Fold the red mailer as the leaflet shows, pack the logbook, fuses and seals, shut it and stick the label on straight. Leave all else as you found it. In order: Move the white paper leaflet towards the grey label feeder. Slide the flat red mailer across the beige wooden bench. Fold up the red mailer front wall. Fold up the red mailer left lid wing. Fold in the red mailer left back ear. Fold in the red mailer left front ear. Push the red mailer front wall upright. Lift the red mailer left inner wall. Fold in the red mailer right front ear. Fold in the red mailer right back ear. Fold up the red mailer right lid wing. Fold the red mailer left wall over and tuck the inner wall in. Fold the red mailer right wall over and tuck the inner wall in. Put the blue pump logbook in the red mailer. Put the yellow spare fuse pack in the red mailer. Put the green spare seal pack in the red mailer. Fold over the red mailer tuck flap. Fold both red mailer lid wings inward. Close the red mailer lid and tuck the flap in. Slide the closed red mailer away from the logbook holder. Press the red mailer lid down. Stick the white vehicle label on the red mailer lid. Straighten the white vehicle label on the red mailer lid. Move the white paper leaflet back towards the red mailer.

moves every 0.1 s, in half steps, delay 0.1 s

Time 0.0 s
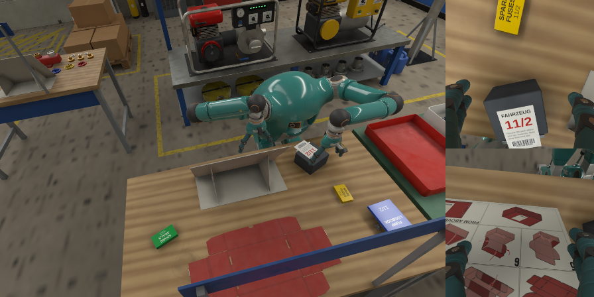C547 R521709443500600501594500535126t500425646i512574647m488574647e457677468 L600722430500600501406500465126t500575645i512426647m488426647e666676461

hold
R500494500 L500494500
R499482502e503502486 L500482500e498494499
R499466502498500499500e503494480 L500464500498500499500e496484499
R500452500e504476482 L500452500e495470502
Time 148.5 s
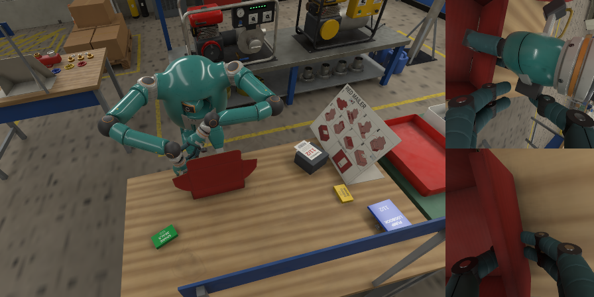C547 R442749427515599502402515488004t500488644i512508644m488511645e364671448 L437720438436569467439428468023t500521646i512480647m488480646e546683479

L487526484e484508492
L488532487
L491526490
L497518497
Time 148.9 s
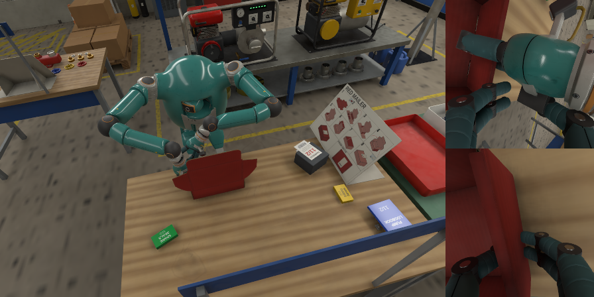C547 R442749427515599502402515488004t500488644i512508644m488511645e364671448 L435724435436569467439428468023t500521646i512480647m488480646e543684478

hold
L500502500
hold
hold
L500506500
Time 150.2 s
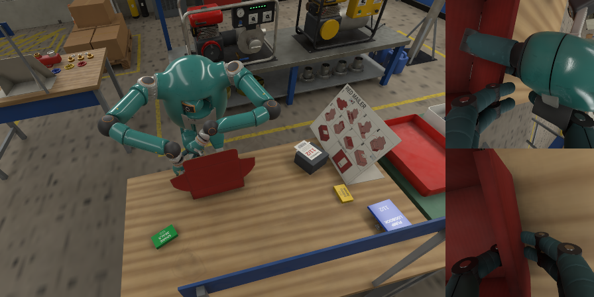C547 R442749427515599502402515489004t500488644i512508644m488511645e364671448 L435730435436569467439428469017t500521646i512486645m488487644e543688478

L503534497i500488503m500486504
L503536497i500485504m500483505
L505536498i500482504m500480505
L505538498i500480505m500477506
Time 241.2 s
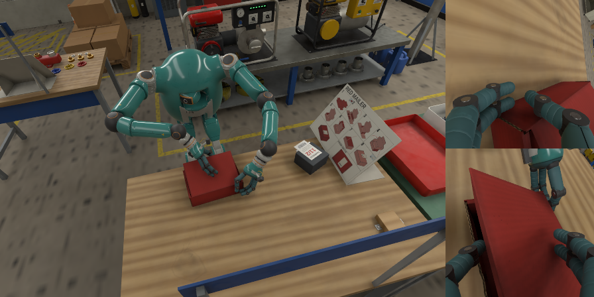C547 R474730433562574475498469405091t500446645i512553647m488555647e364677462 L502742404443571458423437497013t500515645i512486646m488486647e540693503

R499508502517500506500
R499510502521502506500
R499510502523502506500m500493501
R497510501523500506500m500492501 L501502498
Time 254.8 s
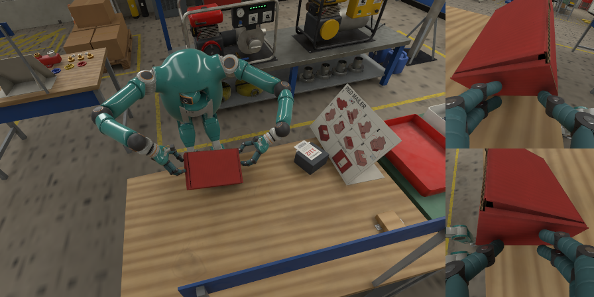C547 R438717426555582516512511401045t500470644i512533646m488531647e348673468 L506730444416549477466484592048t500533646i512468646m488468647e566698532

R525470496519500511500 L500488496519498513500t500502500
R522476498515502510500 L500488496517498513500
R522480499512500507500 L497490497513498511500
R520484499511500504500 L497490497510498508500
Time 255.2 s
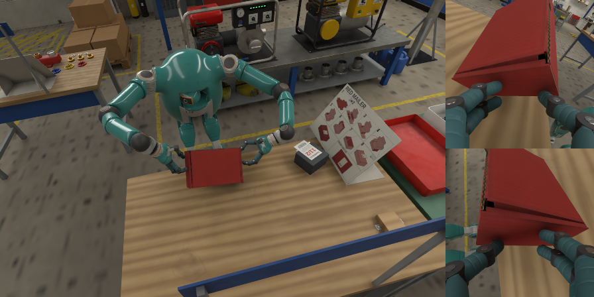C547 R441712425548584526510524403045t500470644i512534646m488531647e360670464 L507728444412544483468470590048t500533645i512468646m488468647e564699529

R516488502508500503500 L495492496506498507500
R512494502 L492494497505498504500
hold
hold
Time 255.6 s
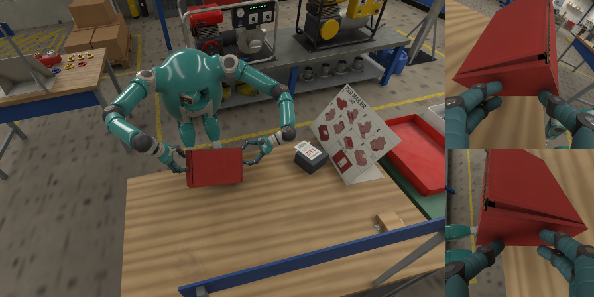C547 R442710424545584529509529405045t500471644i512534646m488531647e365669462 L508728444410542486469465588048t500533645i512468646m488468647e563699527

Lt500501501
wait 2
R507500505 L491496497498498499500
R504502506497500497500 L487496495496498499500
R493504508492498493500e469498508 L479496494492496497500
R480508508489498490500m500501500 L466496494489496494500
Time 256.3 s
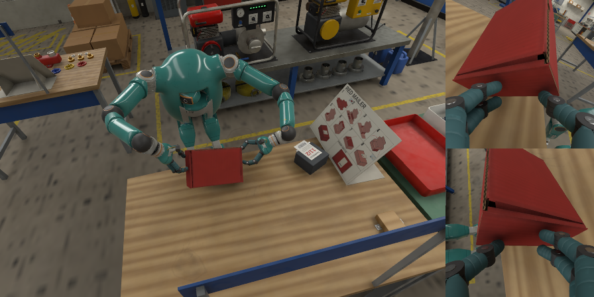C547 R441710424546584528509527404044t500471644i512534646m488531647e364669462 L507728444411542485469467589048t500534646i512468646m488468647e563699527

R464514506485498488500 L452498493486496491500e506490502
R449520505481498487500 L438500490483496489500t500500501
R431528502480498484500 L422504486480496486500t500499500
R420532498478498483500 L408506483478496485500
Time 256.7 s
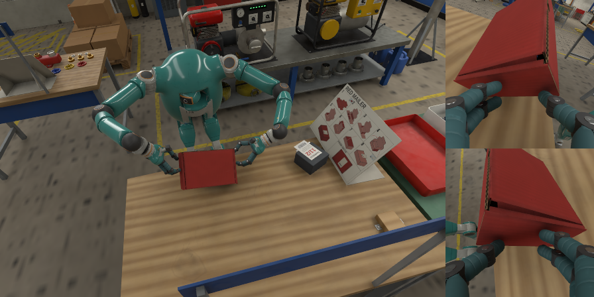C547 R431714424553583519512515402045t500471644i512534646m488532647e351670467 L498729443414547479466480592048t500534646i512468646m488468647e564698528

R408540496475496482500 L396510481476496485500
R400544493473496480500e413510564 L391514479474496484500
R399548490473496480500 L389516478473496481500
R400550487473496480500 L389518476473494481500
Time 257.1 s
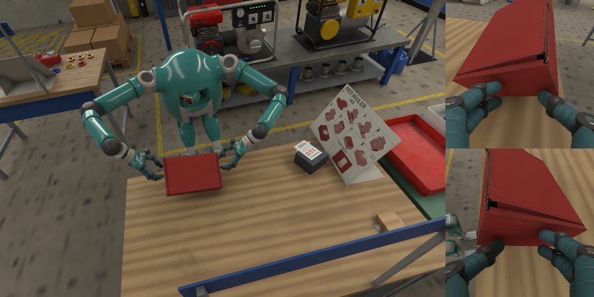C547 R410722422563577505514495401045t500471644i512534646m488532647e331673479 L479732439421553469464501593048t500533645i512468646m488468647e561699524

R404552484475496480500 L391520477474496484500t500501501
R411548482477496483500 L394518476475496487500e451480443
R421546482478496483500 L404518477477496487500
R432542481480496484500 L414518479479496488500
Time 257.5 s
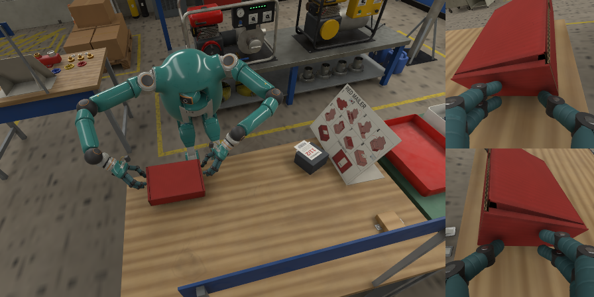C547 R388733418573568493513476404045t500470644i512534646m488532647e320677490 L458738434429557458464523591048t500533646i512468646m488468647e552696513

R446542484482496485500 L428518482483496489500
R462538486483498487500 L442516483484498492500
R478534490489498490500e500546506 L458514487486498493500
R490526492492498493500e502546505 L470512489489496496500
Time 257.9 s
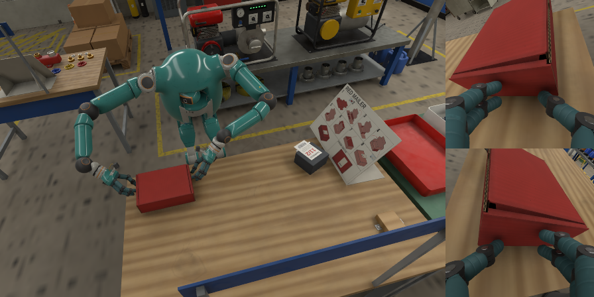C547 R376742414579560485512462408046t500470644i512533646m488532647e318683493 L446742430435557451467537587048t500533646i512468646m488468647e543696506

R500520496494498493500e503536503 L479510492492496499500
R507514498e503526503 L485508494496498500500
R510508502e502520501
R512502502 L491500497497498501500
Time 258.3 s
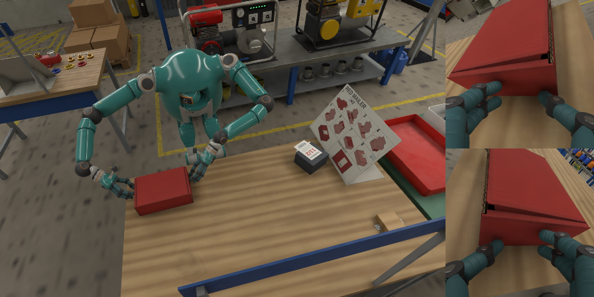C547 R374746413580557483511459410046t500470644i512533646m488532647e318691494 L444744429437557448467541585048t500533646i512468646m488468647e540699505

hold
hold
R498498499e503512499 L504500500
R484494496e504518500 L518498502
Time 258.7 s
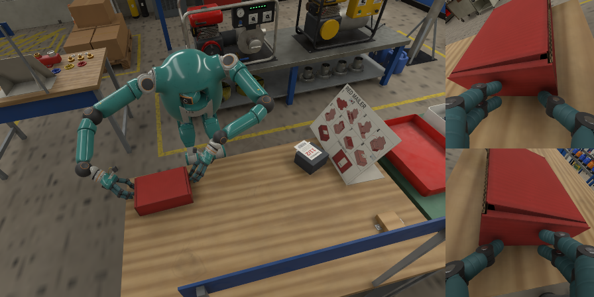C547 R374746413581557484511459410046t500470644i512533646m488532647e318692494 L444744429437557447467542585048t500533646i512468646m488468647e540700505

R471480491e503502499 L534488506t500500499
R469458493501500503500 L539476510t500499499
R480430497507504509500 L527482508
R498412499511506517500
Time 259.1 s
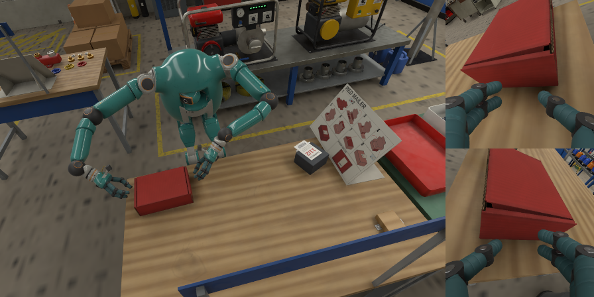C547 R369740411580558485511460409047t500468645i512532646m488532647e319692494 L451741431437556446466542584048t500533645i512468646m488468647e545697508

R518418502512508519500
R538436506513508522500
R571464509516510525500
R601484510517512528500
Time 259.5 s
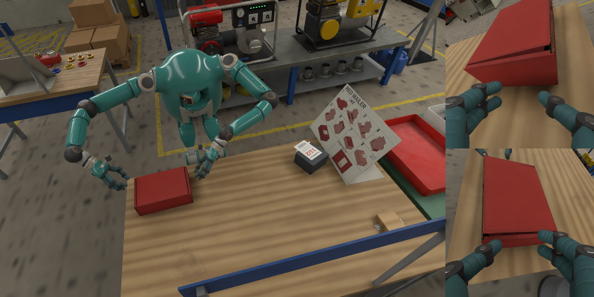C547 R377724412567573487512473405047t500468645i512532646m488532647e318678492 L451741431437556447466542584048t500533645i512468646m488468647e546697508

R611500511516512525500e535490457
R607504512513510522500e540496455
R583512512508506514500e531504467
R558520511
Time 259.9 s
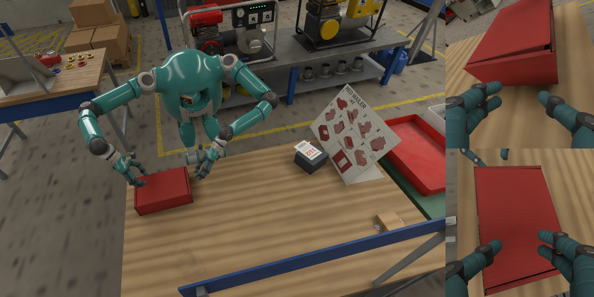C547 R399724415554584491509483402047t500468645i512532646m488532647e326677483 L452741431437556446466542584048t500533645i512468646m488468647e546697508

R530526507502502501500
R509526503
R500522500
R500518500
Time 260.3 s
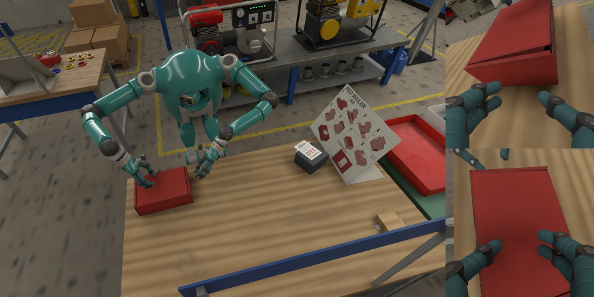C547 R402729416553584491509484402047t500468645i512532646m488532647e327679482 L451741431437556447466542584048t500533645i512468646m488468647e546697508

R500514500
R498512499
R498512499t500499501 L500500500
R500512500
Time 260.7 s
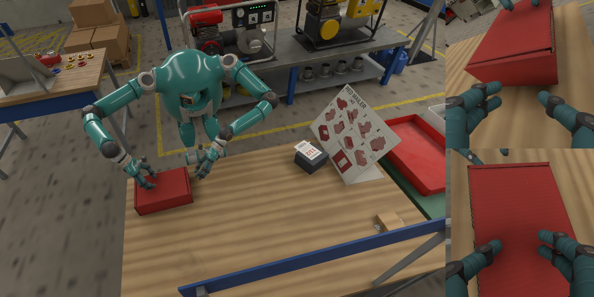C547 R402732416554584491508484402047t500468645i512532646m488532647e327681482 L451741431437556446466542584048t500533645i512468646m488468647e546697508

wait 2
Rt500498501
Rt500498500
Rt500504500i500496500m500495500 L504496501t500496500i500504500m500504500
R501500498t500505500 L525470513504496501500t500488500i500512500m500512500
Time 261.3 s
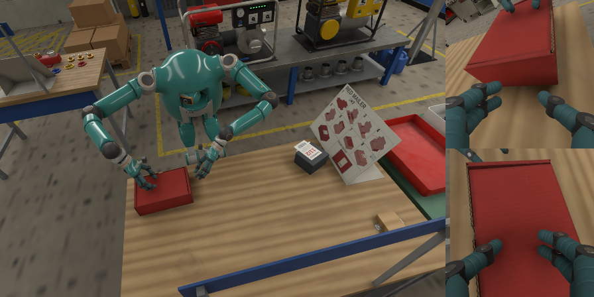C547 R402733416554584491508484402047t500468646i512532646m488532647e327681482 L451741431437556447466542584048t500533645i512468646m488468647e546697508

R501496498i500496500m500495500 L548444531510492502500m500512500e545452527
R500492500t500505500i500496500m500495500 L566450548525478503500t500488500i500512500m500512500e554448539
R502490501t500504500i500496500m500496500 L572468559538464506500t500494500i500505500m500505500
R500492500t500501500i500499501m500499500 L575478564547456507500t500494498i500505498m500505498
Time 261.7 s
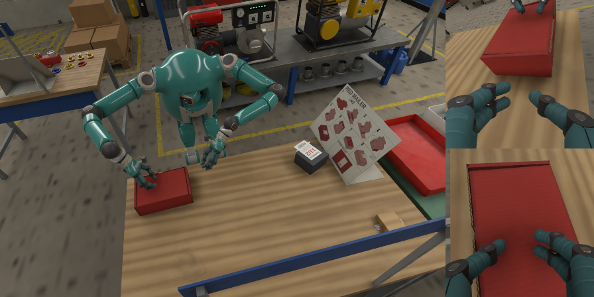C547 R402732416554584491508484402035t500474646i512527646m488525647e327681482 L463732439442562447455530584021t500519645i512481647m488481647e554689513

R500492500t500505499i500497500m500496499 L575480562549454505500t500498500i500503500m500504500
R500492500t500501500m500499500 L575480562551454506500t500497500i500504500m500504500
R500492500t500503499m500497499 L573482561548454507500t500498501i500503501m500503501
R500492500t500499500i500499500m500501500 L575480562547454507500t500498499i500502499m500502499
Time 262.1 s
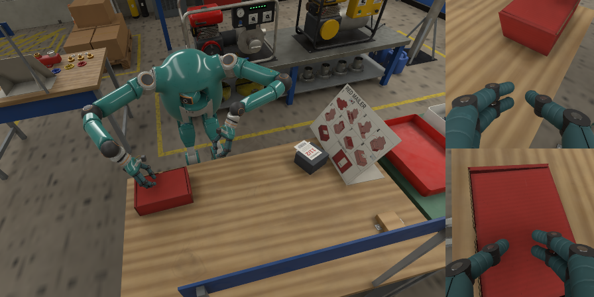C547 R402730416554584491509484402029t500477645i512524646m488523646e327680482 L479727452456577454428500569013t500515645i512485646m488486646e563681523

R500492500 L577480563547454505500t500489496i500508497m500509497e528452546
R500492500 L577480563544450503500t500498500i500502500m500502500e524448550
R500492500 L577480563539446499500t500494498i500505499m500505498
R500492500 L577480563536444496500t500504503i500498502m500497502
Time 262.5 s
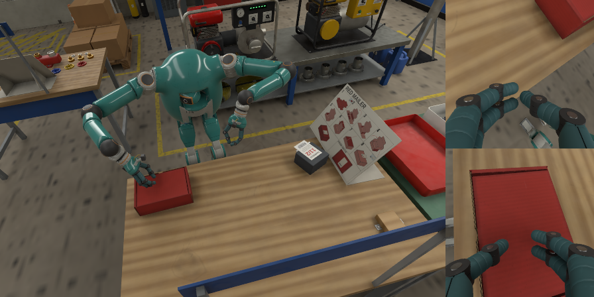C547 R402728416554584491509484402030t500476645i512523646m488523646e327679482 L498723468470590468407479529002t500509643i512490645m488491645e571669537

R499494502 L575482562533442493500t500504502
R500492500 L573480561529440491500
R500492500 L573480561529442490500
R500494500 L575482562529442490500
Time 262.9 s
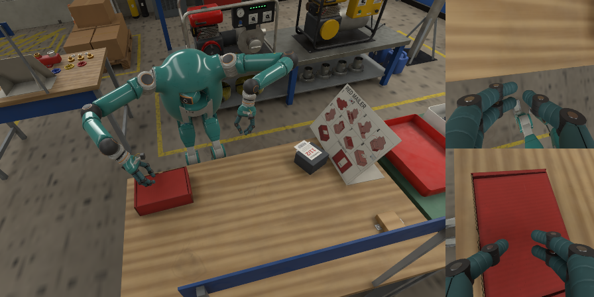C547 R402727416554584491508484402030t500476645i512523646m488523646e327679482 L512719480485596478402482488007t500513645i512489647m488488647e573664545

R500492500 L576482560528440489500
R500492500 L574482559528440489500
R500494500 L569484555527446491500
R500496500 L544490536517466494500
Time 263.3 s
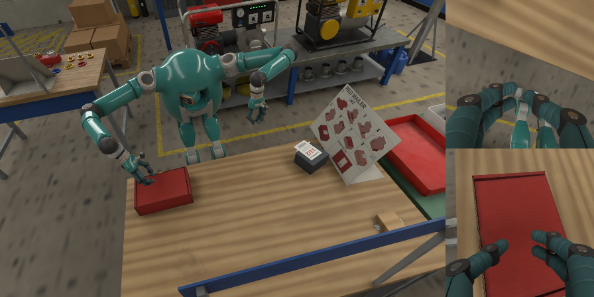C547 R402725416554584491509484402030t500476645i512523646m488523646e327678482 L529715494498600495417496445008t500513645i512489647m488488647e575659555

L517496513
hold
L499500497500500500500
hold
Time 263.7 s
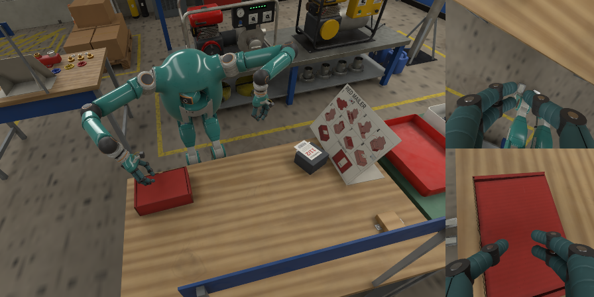C547 R402725416553584491509484402030t500476645i512523646m488523646e327678482 L533714497501600500423500437008t500513645i512489647m488488647e575658558

L500500500
B501503504
B502508511
B503514520
B503520528
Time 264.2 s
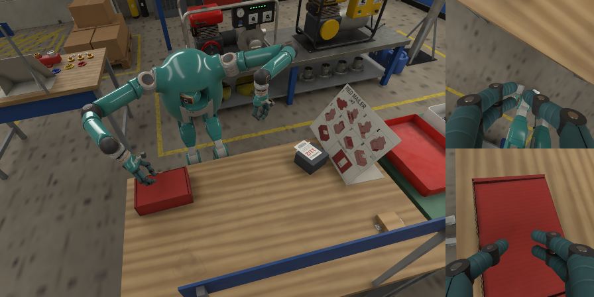C547 R408725415554584492511484402030t500476645i512523646m488523646e333678479 L536714499501600500424500435008t500513645i512489647m488488647e579658563

B504525535
B505528540
R500500500 B506532545
B506534548
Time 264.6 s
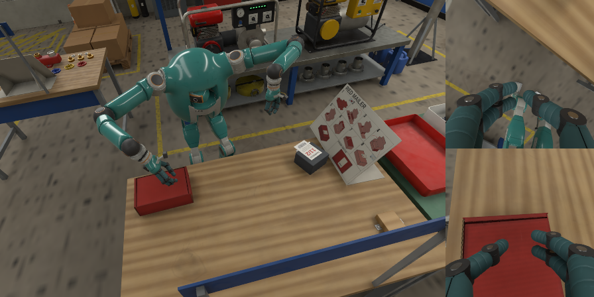C547 R432725415554584497520484403030t500476645i512523646m488523646e350678472 L552714510501600500430500428008t500513645i512489647m488488647e588658575

B506536551
B506537552
B506536551
B506535549
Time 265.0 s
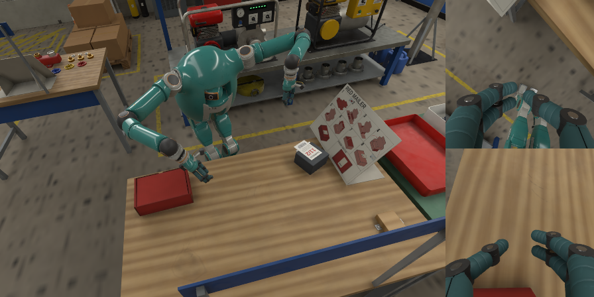C547 R471725417554584505534484407030t500476645i512523646m488523646e381678462 L576714530501600500442500419008t500513645i512489647m488488647e601658600

B506532546
B505529541
B504525536
B504521529
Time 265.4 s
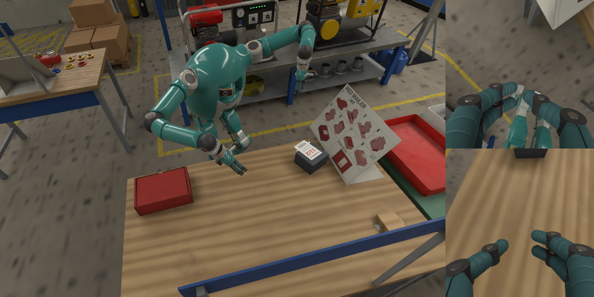C547 R507725425553584513546484413030t500476645i512523646m488523646e412678457 L595714551500600500454500411008t500513645i512489647m488488647e610658624

B503515522
B502509513
B501504505
hold
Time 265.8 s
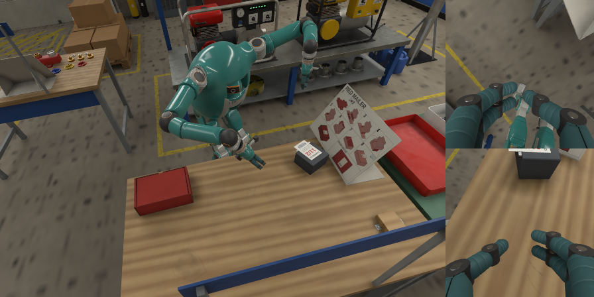C547 R525725431552584516552484416030t500476645i512523646m488523646e427678456 L604714563500600500460500408008t500513645i512489647m488488647e614658637

hold
hold
hold
R531512533478504496500
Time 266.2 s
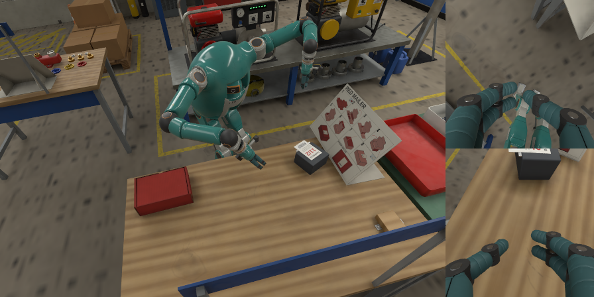C547 R524725431552584516552484416030t500476645i512523646m488523646e427678456 L604714563501600500460500408008t500513645i512489647m488488647e614658637

R562522563457508490500
R572524578452508486500
R568520574454508485500e522508493
R567522572456508486500
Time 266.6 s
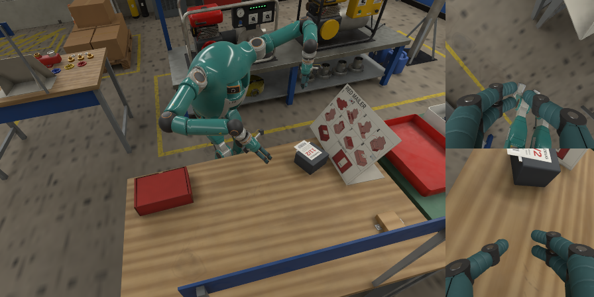C547 R536729444558581490546457422030t500476645i512523646m488523646e429679456 L604714563501600500460500408008t500513645i512489647m488488647e614658637

R566520569456506486500
R568522570454508485500
R571524573452510485500
R576522577449510483500
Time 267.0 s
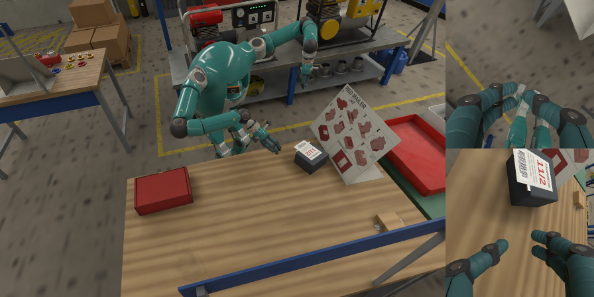C547 R549733458564569467539433436030t500476645i512523646m488523646e440688454 L604714563501600500460500408008t500513645i512489647m488488647e614658637

R577522580448508485500e632594534
R577524580448508485500e633584549
R577524580448508485500e630576565
R560520567458508487500e601556561
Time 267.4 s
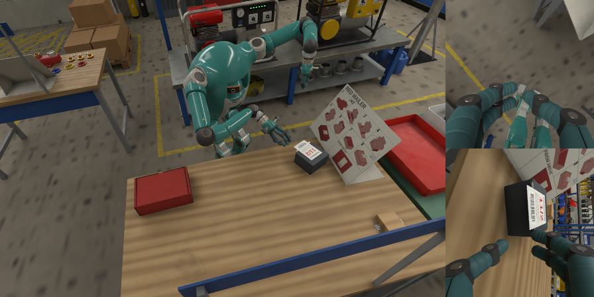C547 R565737474568544441527411463030t500476645i512523646m488523646e467709461 L604714563501600500460500408008t500513645i512489647m488488647e614658637

R532506535477504492500
R507502509
hold
hold
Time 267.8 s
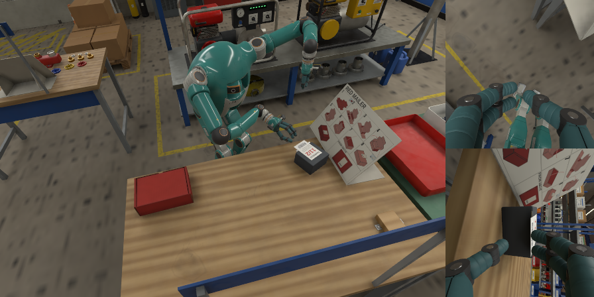C547 R573739483568528432519404481030t500476645i512523646m488523646e481716469 L604714563501600500460500408008t500513645i512489647m488488647e614658637

hold
R510492472500498500500t500502500i500497500m500497500
R520486446t500504500i500495500m500496500
R524490447m500496500
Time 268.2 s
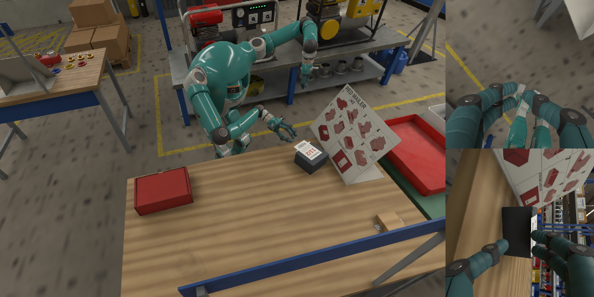C547 R574739481568528432520404481029t500477645i512523646m488523646e480715468 L604714563501600500460500408008t500513645i512489647m488488647e614658637

R524496464t500504500i500495500m500496500e501482492
R523498472t500504500i500496500m500496500e507484494
R522498474t500499500i500499500m500501500
R514500486t500505499i500496499m500496499
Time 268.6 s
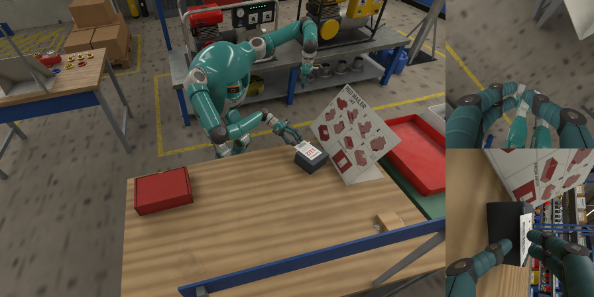C547 R579738472568527432520404481019t500482645i512517646m488518646e480711466 L604714563501600500460500408008t500513645i512489647m488488647e614658637

R506498496t500502500i500499500m500497500
R500500500t500504499i500497499m500497499
Rt500500501i500500501m500499501
Rt500503499i500497499m500498499
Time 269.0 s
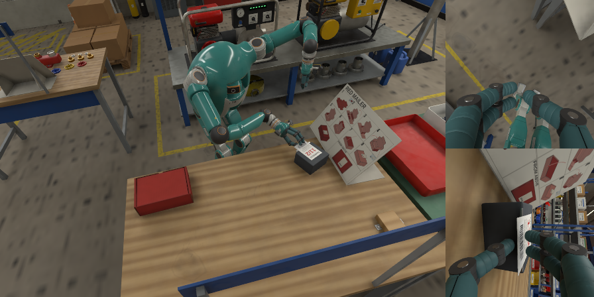C547 R581738470568528433520404481013t500485645i512514646m488515646e480711466 L604714563501600500460500408008t500513645i512489647m488488647e614658637

Rt500499501i500501501m500500501
R501500496t500503501i500496501m500496501
R505500491t500503501i500496501m500497501
R505500491t500505500i500494500m500495500
Rt500505500i500494500m500494500
